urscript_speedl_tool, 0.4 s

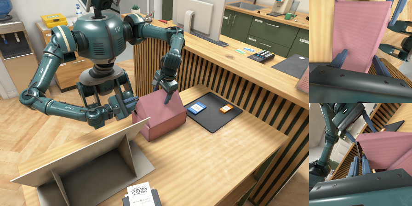R -75 568 731, 81 0 59, 44 67 -60, 10. L 42 556 754, -17 97 19, -58 -26 77, 77. Base. Camera 728, 1 62 78, 100 -2 0

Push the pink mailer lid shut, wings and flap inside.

speedl(in_tool([-0.002, -0.010, -0.102, -0.17, -0.18, 0.01]), a=5) # right
rq_move(255) # right
speedl(in_tool([0.000, -0.001, 0.009, 0.10, -0.01, 0.00]), a=5) # left
rq_move(98) # left
set_base([0.000, 0.000, 0.000])
